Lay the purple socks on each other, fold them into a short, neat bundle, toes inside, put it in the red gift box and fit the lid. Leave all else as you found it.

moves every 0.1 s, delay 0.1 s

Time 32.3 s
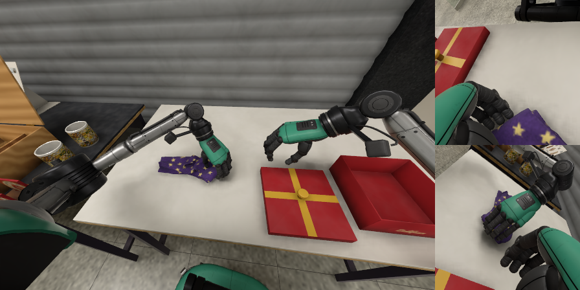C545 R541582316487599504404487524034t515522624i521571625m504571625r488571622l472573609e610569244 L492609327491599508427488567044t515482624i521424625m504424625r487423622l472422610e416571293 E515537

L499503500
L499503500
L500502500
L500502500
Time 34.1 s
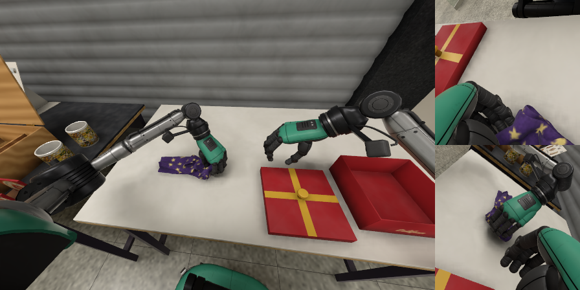C545 R541582316487599504404487524034t515522624i521571625m504571625r488571622l472573609e610569244 L489610329491599509427487567017t515470624i521438626m504438625r487438622l473436610e415570293 E515537

L497502502t500497501i500506500m500505500r500506500l500506500
L498501502499499499500t500496500i500507499m500506500r500506500l500506500
L496496502498497498500t500495500i500508499m500506500r500506500l500506500
L495490501496495496500t500494500i500508499m500506500r500506500l500506500
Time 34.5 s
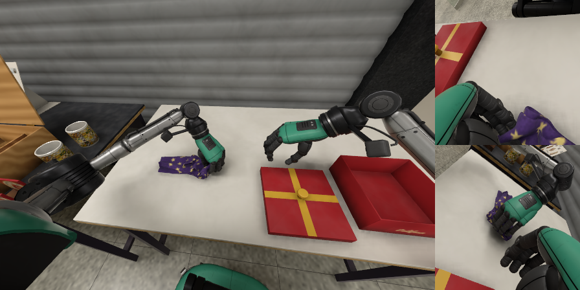C545 R541582316487599504404487524034t515522624i521571625m504571625r488571622l472573609e610569244 L488610330491599508426488567008t515467625i521443626m504444626r487445622l472444610e414570293 E515537

L493482501495492493500t500493499i500508498m500507499r500506499l500505499
L491476502494489492500t500495499i499505499m500503499r500505499
L487475502493488491500t501482494i498511496m501507496
L483476503493487490500t503470489i498516494m501509495
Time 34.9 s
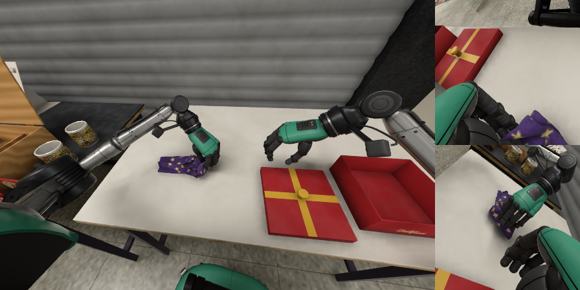C545 R541582316487599504404487524034t515522624i521571625m504571625r488571622l472573609e610569244 L486603330499600501419499558005t515468626i522447626m504447627r487452622l472451609e410569290 E515537

L478478504494487490500t504463484i498521491m501512494
R500500500 L474481504494487490500
L470485504495487489500i496521491
L468489504496487489500
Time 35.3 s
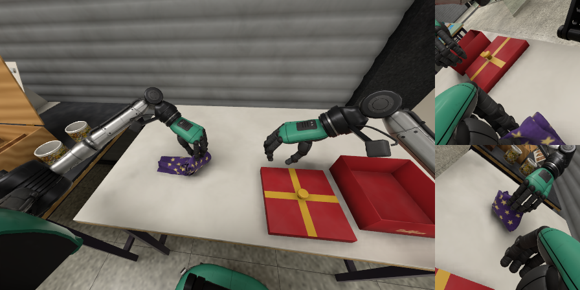C545 R541582316487599504404487524034t515522624i521571625m504571625r488571622l472573609e610569244 L477593331515599493410516541003t515465625i521447626m504447627r487452622l472451609e400566284 E515537

L466492504496487489500e472483474
L466495504496487488500m501514493
L466500504497487488500
L466505503497487489500
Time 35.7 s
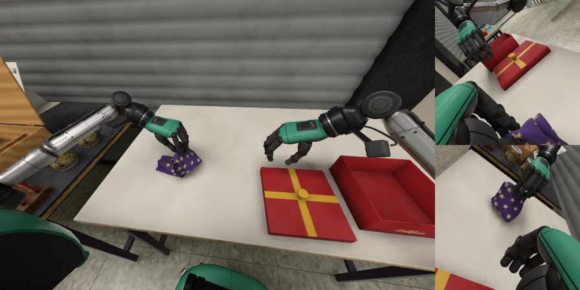C545 R542582316487599504404487524034t515522624i521571625m504571625r488571622l472573609e610569244 L464589333534594493409534522003t515465625i523448626m505446628r487452622l472451609e388560272 E515537

L467507503498487489500t504464483
L471510503499487488500e488490478
L474514502500487488500e494509476
L475517501500487489500e500527474
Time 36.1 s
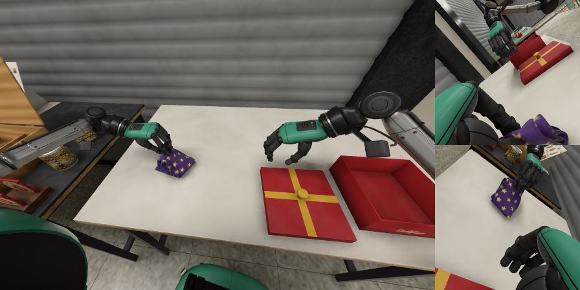C545 R542582316487599504404487524034t515522624i521571625m504571625r488571622l472573609e610569244 L451592335551586499414551503003t515465625i523448626m508446628r487452622l472451609e380552261 E515537

L480518500500488489500e505535473
L487519499501488490500e510538475
L492517499501490492500e512534478
L494514499501492493500e513529482
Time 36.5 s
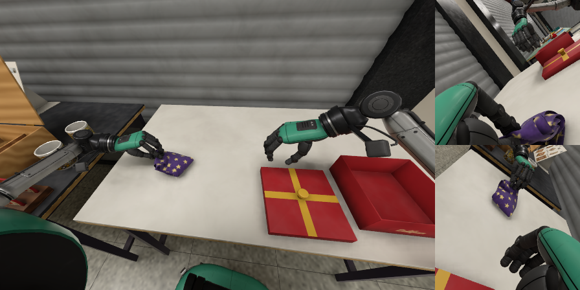C545 R542582316487599504404487524034t515522624i521571625m504571625r488571622l472573609e610569244 L443599335564576511424564489003t514464625i523448626m508445628r487452622l472451609e382566250 E515537

L496511499500494495500e510520488
L497508499500496496500
L499504499
hold
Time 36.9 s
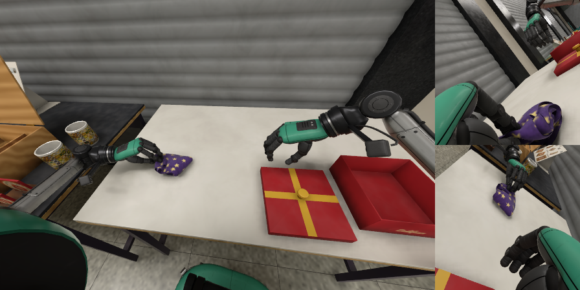C545 R542582316487599504404487524034t515522624i521571625m504571625r488571622l472573609e610569244 L441603336569571518432571482002t514464625i523448626m508445628r487452622l472451609e387575244 E515537

L500500500
hold
hold
Rt500497500i500503500m500503500r500504500l500503500 Lt505466484m497515492
Rt500492500i500509500m500508500r500509500l500508500 L500499500t504476490i497510496m497508494r500495501l499495501
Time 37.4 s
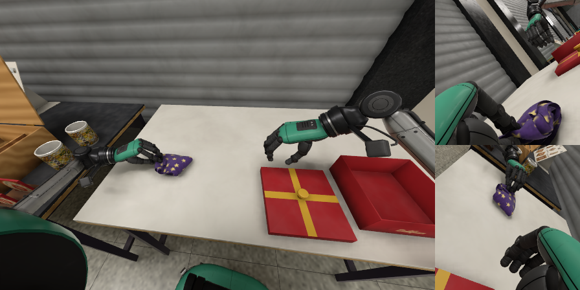C545 R542582316487599504404487524034t515522624i521571625m504572625r488571622l472574609e610569244 L441604335569570518432571482002t514464625i523448626m508445628r487452622l472451609e387575244 E515537

Rt500490500i500510500m500509500r500510500l501508500 L500498500t502497497i499494500m498492499r499483502l498486502
R499500500t500493500l501506500 L500497500500499500500t502512499i499484499m499488498r500481501l500479501
R492500501m500503500l500504500 L496496499500498501500t502516500i499483498m499486497r500481500l501484500
R483501503 L492493497499498503500t501516501i498485498m499489498r501490499l501492499
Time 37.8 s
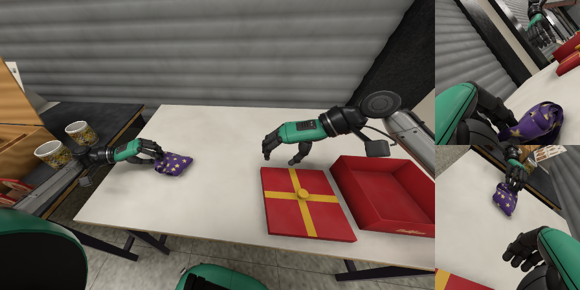C545 R541582316487599504404487524053t515513624i521581625m504581625r488581622l473583609e610569244 L441603335569570518432571481016t515468624i522438626m505436627r487435623l471434610e387575244 E515537

R473502505l500501500 L488488496499496505500t500506501i499494500m500495499r501496498l501495499
R466502507 L485486496498495506500m500499500r501500499
R459503508500500501500 L484483496497494507500t500499500i500501501
R454504509e478502523 L485480496497494508500t500499500i500501500e491483487
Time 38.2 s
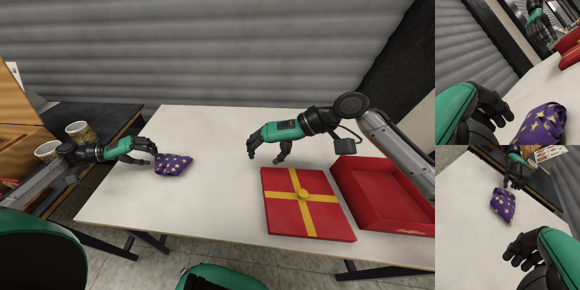C545 R529583318487599503404487524054t515512624i521581625m504581625r488582622l473584609e605571250 L435598334562576521428565475035t515478625i521428625m504428625r488429622l472427609e384571239 E515537

R451504509 L489480497497494508500e491482488
R450503509 L493480498496493508500
R450504510 L494480498495493508500
R450504510 L494480498495494509500
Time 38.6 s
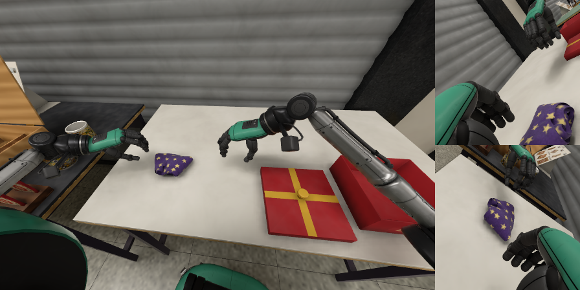C545 R507584322487599503404487524054t515512624i521581625m504581625r488582622l473584609e594572260 L430590333550584522424554464034t515478625i521429625m504429625r488429622l472427609e381564234 E515537

R450504510 L495480499496494509500
R450503510 L495480499496493508500
R452504509 L495480498496493508500
R454503509 L495481498496494508500
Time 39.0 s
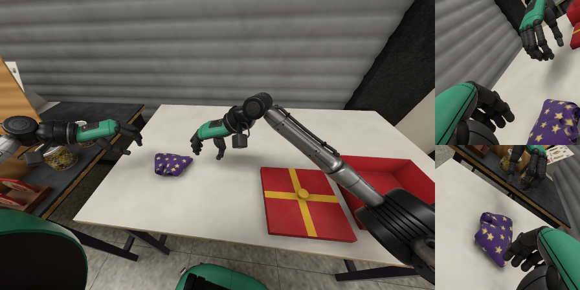C545 R486586326487599503404487524054t515512624i521581625m504581625r488582622l473584609e579571270 L427582332536591520422542453034t515478625i521429625m504429625r488429622l472427609e379559231 E515537

R459503508 L495483499496495507500
R464503508501500501500e473492510 L496486499496496506500
R470502507e480488509 L497488499497496505500
R476501505e486486509 L498490499498497504500
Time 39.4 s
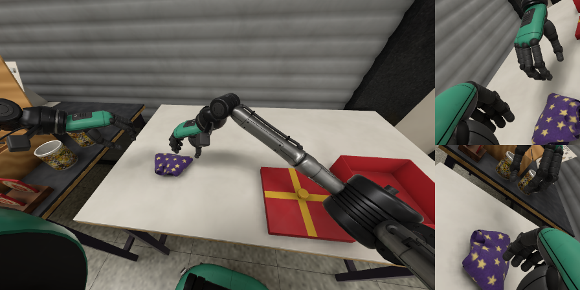C545 R468588329487599502404486524054t515512624i521582625m504581625r488582622l473584609e565569275 L425575331526595517422531445034t515478625i521429625m504429625r488429622l472427609e378555232 E515537

R482501504e491488507 L499492499498498504500e500500503
R488501503e493491505 L499494500e501503504
R494500502 L499497500499499501500e501503502
hold
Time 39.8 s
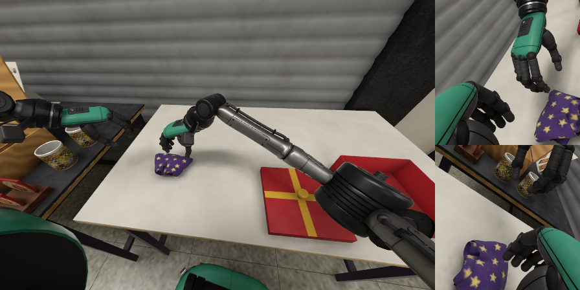C545 R461588330486599503404486524054t515512624i521582625m504581625r488582622l473584609e559563278 L424572331521596516423526442034t515478625i521429625m504429625r488429622l472427609e377555233 E515537

hold
hold
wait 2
R499504500500502500500
R498513500501506500500
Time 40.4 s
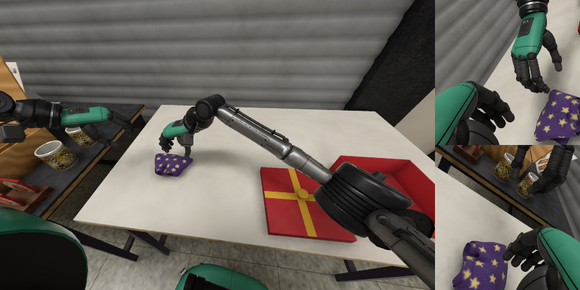C545 R461588330486599503404486524054t515512624i521582625m504581625r488582622l473584609e559563278 L424573331521597515423526442034t515478625i521429625m504429625r488429622l472427609e378555233 E515537

R497521500501509500500
R495525500500511500500
R494525500500511500500
R495524499501511500500
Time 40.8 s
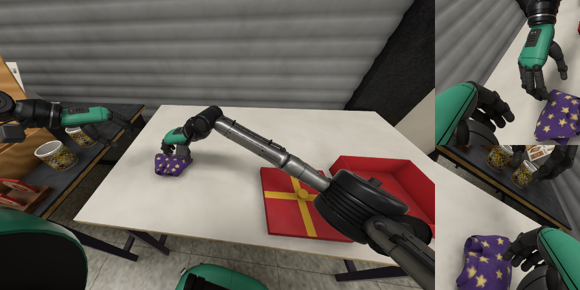C545 R460596330487599505408486536054t515512624i521582625m504581625r488582622l473584609e559567276 L424573331521597515423526442034t515478625i521429625m504429625r488429622l472427609e377555233 E515537

R497523499501509500500
R498522500
R499519500500502500500
R500516500
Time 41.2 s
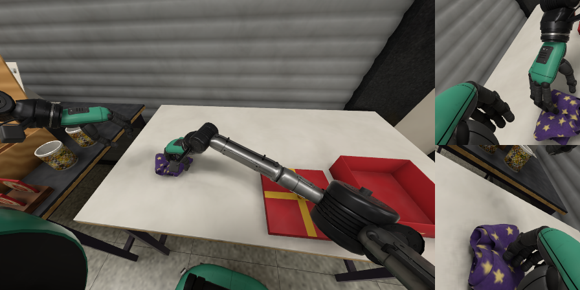C545 R458606331488599507413486547054t515512624i521581625m504581625r488582622l473584609e558572274 L424573331521597515423526442034t515478625i521429625m504429625r488429622l472427609e378555233 E515537

R500511499
R501507500
R501505500
R501504500m500501501
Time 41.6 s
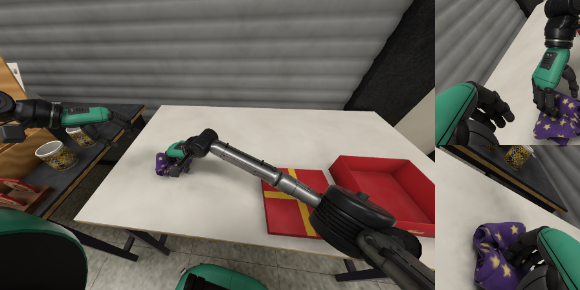C545 R457609331486599508414484548053t515513624i521581625m504581625r488582622l473584609e558574273 L424572331521597516423526442034t515478625i521429625m504429625r488429622l472427609e377555234 E515537

hold
R501504500m500502501
hold
R501504500i501500501
hold
hold
Ri500499500
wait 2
Rt500503500i500496500m500497500r500497500l500497500
Rt500505500i500495500m500495500r500495500l500496500
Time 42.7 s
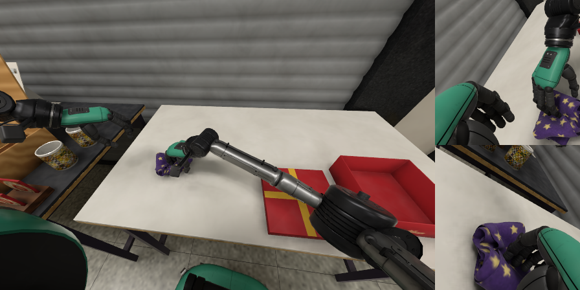C545 R458609331486599508414484548054t515513624i521581625m504581625r488582622l473584609e558574273 L424573331521597515423526442034t515478625i521429625m504429625r488429622l472427609e377555233 E515537

Rt500505500i500495500m500495500l500496500
Rt500504500i500495500m500495500r500495500l500496500
Rt500504500i500495500m500495500r500495500l500496500
Rt500504500i500495500m500495500r500495500l500496500
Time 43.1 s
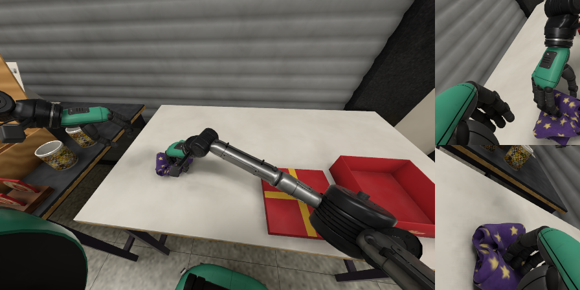C545 R457609331486599508414484548045t515518624i521579626m504578625r488576622l473578609e558574273 L424573331521597515423526442034t515478625i521429625m504429625r488429622l472427609e378555233 E515537

Rt500504500i500495500m500495500r500495500l500496500
Rt500504500i500495500m500495500r500495500l500496500
Rt500504500i500495500m500495500r500495500l500496500
Rt500504500i500494500m500495500r500495500l500495500
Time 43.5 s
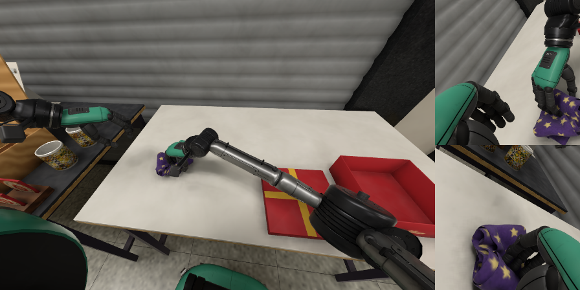C545 R457609331486599508414484548038t515522624i521576626m504574625r488569622l473573609e558573273 L424573331521597515423526442034t515478625i521429625m504429625r488429622l472427609e378555233 E515537

Rt500504500i500494500m500495500r500495500l500495500
Rt500504500i500494500m500495500r500495500l500495500
Rt500505500i500493500m500495500r500495500l500495500
Rt500505500i500493500m500494500r500495500l500495500
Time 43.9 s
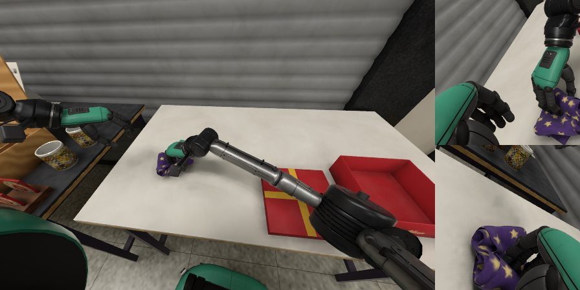C545 R457609331486599508414484548031t515526625i521573626m504571626r488563622l472567609e558573273 L424573331521597515423526442034t515478625i521429625m504429625r488429622l472427609e378555233 E515537

Rt500505500i500498499m500494500r500495500l500494500
Rt500505500m500494500r500495500l500494500
Rt500506499m500499499r500494500l500494500
Rt500506499r500494500l500494500
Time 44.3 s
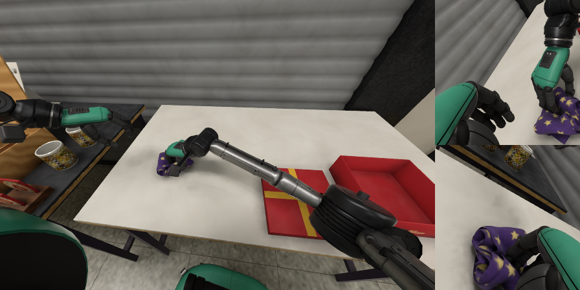C545 R457608331486599508414484548025t515530625i520572625m504568626r488557622l472560609e558573273 L424573331521597515423526442034t515478625i521429625m504429625r488429622l472427609e377555233 E515537

R502506500499500498500t500506499i501500500r500494499l500494500
Rr500493499l500494500
Rt500505500m500500501r500493499l501494500
Rt499505500
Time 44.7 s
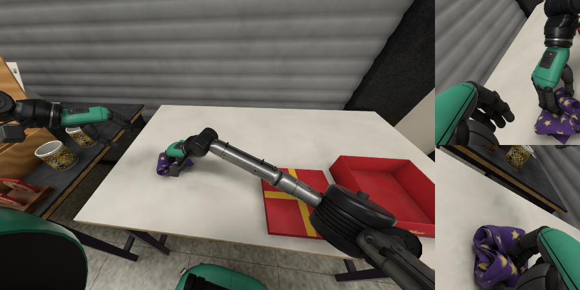C545 R457609331487599508414484548023t516533625i521573625m504569625r487552623l472552610e558573273 L424572331521597516423526442034t515478625i521429625m504429625r488429622l472427609e377555233 E515537

Rt499506499i500499500
Rt500508499i500499500
Rt500508499i500499500
Rt500509497i500497499m500497499r500511499l498508500
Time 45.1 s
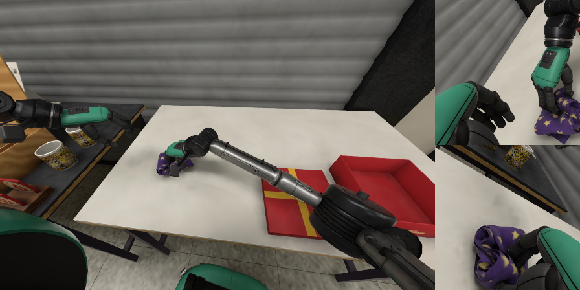C545 R457609331487599508414484548021t515536625i521574625m504569626r487551623l473549610e558573273 L424572331521597516423526442034t515478625i521429625m504429625r488429622l472427609e377555233 E515537

Rt502520492i500489498m500493498r501514499l500517500
Rt503530486i500483497m500490497 L500500501
R502504500t504528486i500483496m500489497
R503497499t503523488r500500499e504492505
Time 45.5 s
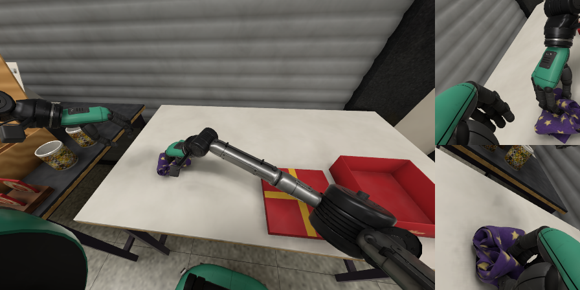C545 R457609331487599508414484548008t516547622i521571625m504569625r488564622l473565610e558573273 L424572331521597515423526442034t515478625i521429625m504429625r488429622l472427609e378555233 E515537

R504488499r500496499e508483510
R504476500e509473514
R504466499499500499500e511465515
R506458497r500499500e511465513
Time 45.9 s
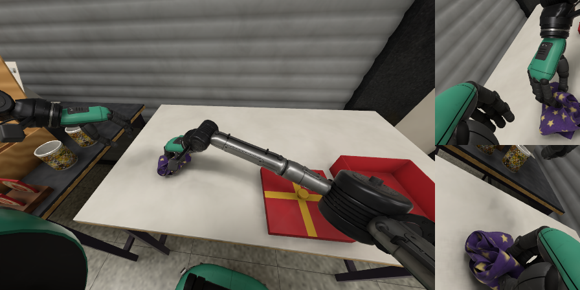C545 R459601330488599507413486548006t516547622i521569625m503567625r488562621l473566610e561567276 L424572331521597515423526442034t515478625i521429625m504429625r488429622l472427609e377555233 E515537

R508454495499500499500e510472509
R510453495r500500499e510478506
R511455494499500500500e510481504
R511458494
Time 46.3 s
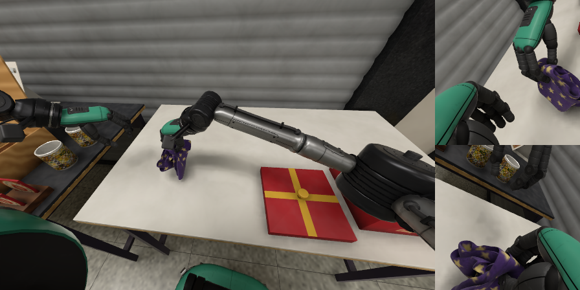C545 R463582328489599507413487548006t515547622i521569625m503567625r487563621l473566610e566554281 L424572331521597515423526442034t515478625i521429625m504429625r488429622l472427609e377555233 E515537

R509463494r500497499
R507469495
R507474497
R506480498
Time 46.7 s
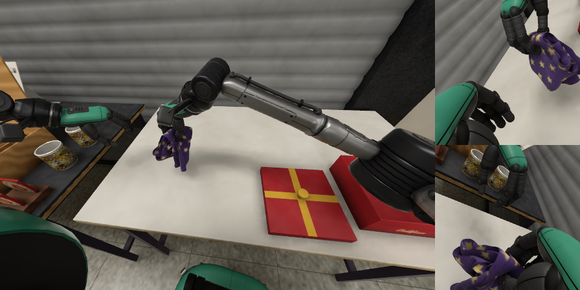C545 R467567325489599507413488548006t516547622i521569625m503567625r487563621l473566610e569548282 L424572331521597515423526442034t515478625i521429625m504429625r488429622l472427609e377555233 E515537

R504485498
R501492498
R500497499
hold
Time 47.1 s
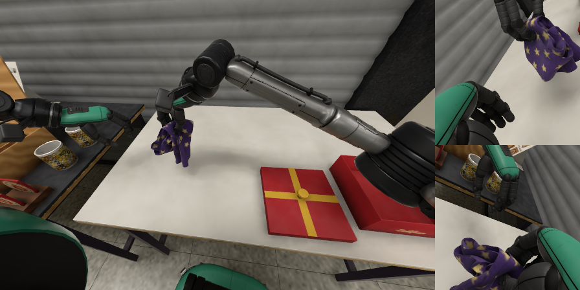C545 R468562325490599506413488548006t516547622i521569625m503567625r487562621l473566610e570545282 L424572331521597515423526442034t515478625i521429625m504429625r488429622l472427609e377555233 E515537

hold
hold
hold
hold
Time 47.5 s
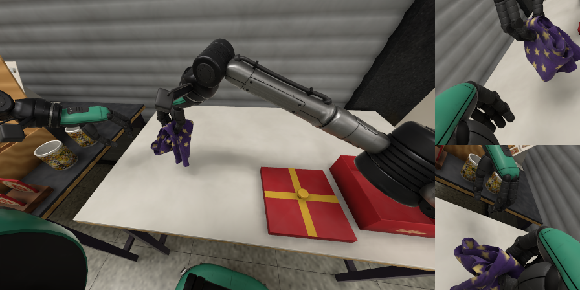C545 R468562325490599506413488548006t516547622i521569625m503567625r487562621l473566610e570545282 L424572331521597515423526442034t515478625i521429625m504429625r488429622l472427609e377555233 E515537

hold
hold
hold
hold
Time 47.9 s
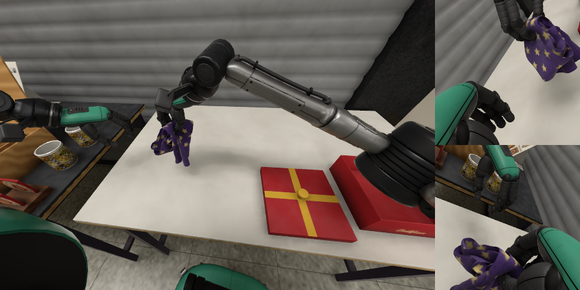C545 R468562325490599506413488548006t516547622i521569625m503567625r487562621l473566610e570545282 L424572331521597515423526442034t515478625i521429625m504429625r488429622l472427609e377555233 E515537

hold
hold
hold
hold
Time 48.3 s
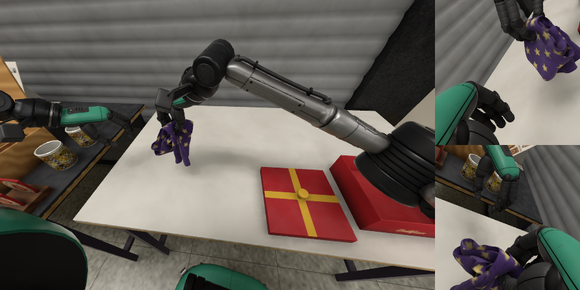C545 R468562325490599506413488548006t516547622i521569625m503567625r487562621l473566610e570545282 L424572331521597515423526442034t515478625i521429625m504429625r488429622l472427609e377555233 E515537

hold
hold
hold
hold
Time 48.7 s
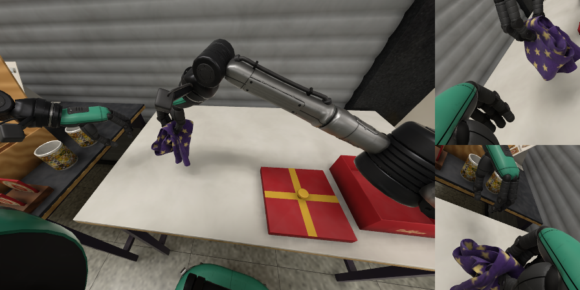C545 R468562325490599506413488548006t516547622i521569625m503567625r487562621l473566610e570545282 L424572331521597515423526442034t515478625i521429625m504429625r488429622l472427609e377555233 E515537

hold
hold
hold
hold
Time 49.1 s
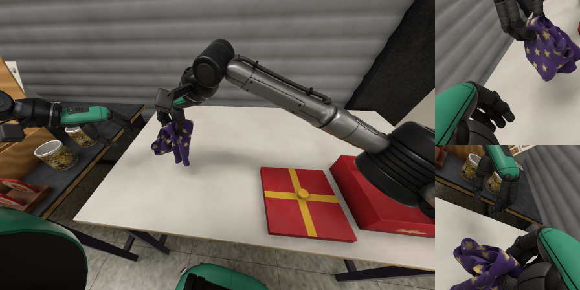C545 R468562325490599506413488548006t516547622i521569625m503567625r487562621l473566610e570545282 L424572331521597515423526442034t515478625i521429625m504429625r488429622l472427609e377555233 E515537

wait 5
B500498499
B501492497
B502482494
B502471491
B502462487
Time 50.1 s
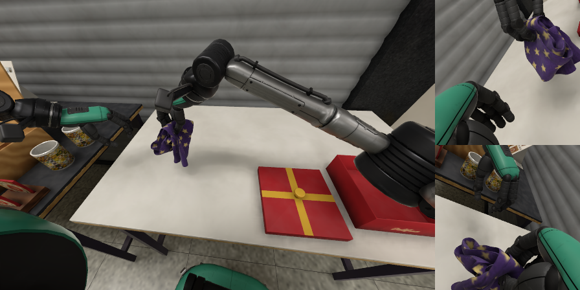C545 R468563325490599506413488548006t515547622i521569625m503567625r487562621l473566610e572545282 L424573331521596515423526442034t515478625i521429625m504429625r488429622l472427609e379555233 E515537

B503453484
B504446482
B504440480
B504436478
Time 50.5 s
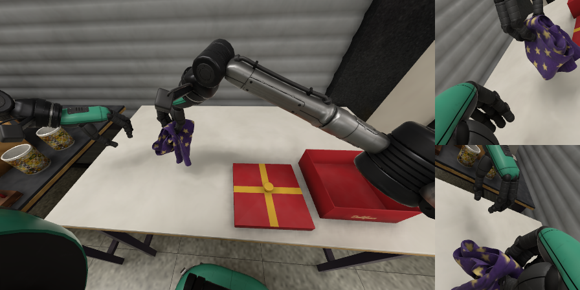C545 R468562325490599506413488548006t515547622i521569625m503567625r487562621l473566610e571545282 L424572331521597515423526442034t515478625i521429625m504429625r488429622l472427609e378555233 E515537

B504433477
B504432477
B505433478
B505437479
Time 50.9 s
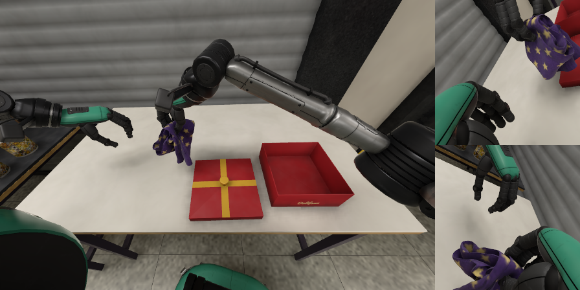C545 R468562325490599506413488548006t515547622i522569625m503567625r487562621l473566610e570545282 L424572331521597515423526442034t515478625i521429625m504429625r488429622l472427609e377555233 E515537

B504442480
B503448482
B503455485
B503464488
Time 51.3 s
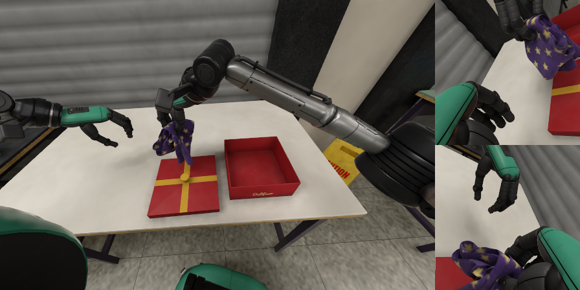C545 R468562325489599506413488548006t515547622i522569625m503567625r487562621l473566610e570545282 L424572331520597515423526442034t515478625i521429625m504429625r488429622l472427609e377555233 E515537

B502475491
B501486495
hold
hold
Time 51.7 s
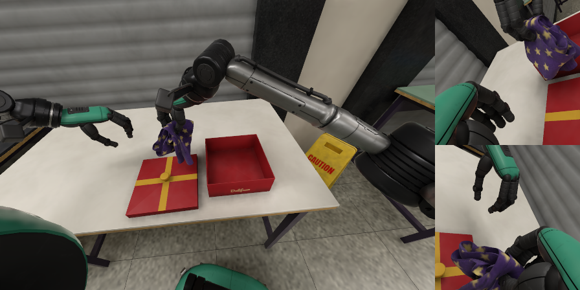C545 R468562325489599506413487548006t515547622i522569625m503567625r487562621l473566610e569545282 L424572331520597515423525442034t515478625i521429625m504429625r488429622l472427609e376555233 E515537

R498500500
hold
hold
hold
